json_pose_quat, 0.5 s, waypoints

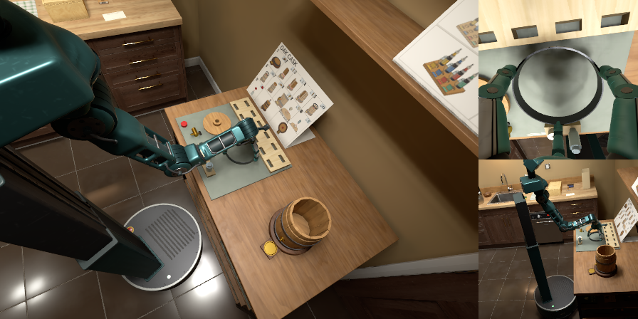R 511 -116 71, 0 0 -100, -84 -54 0, 143, tips 0 -81 154, 68 40 153, -69 40 153. Base. Camera 34 -405 925, 43 26 -86, 68 -72 12
{"arm": {"position": [0.511, -0.116, 0.071], "rotation": [0.001, -0.878, 0.479, 0.000], "gripper": 0.143, "thumb": [0.000, -0.081, 0.154], "index": [0.068, 0.040, 0.153], "middle": [-0.069, 0.040, 0.153]}, "base": [0.000, 0.000, 0.000]}

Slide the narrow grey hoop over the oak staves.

{"arm": {"position": [0.512, -0.271, 0.192], "rotation": [-0.002, -0.803, 0.596, 0.009], "gripper": 0.129, "thumb": [0.000, -0.057, 0.158], "index": [0.034, 0.020, 0.156], "middle": [-0.035, 0.021, 0.157]}}
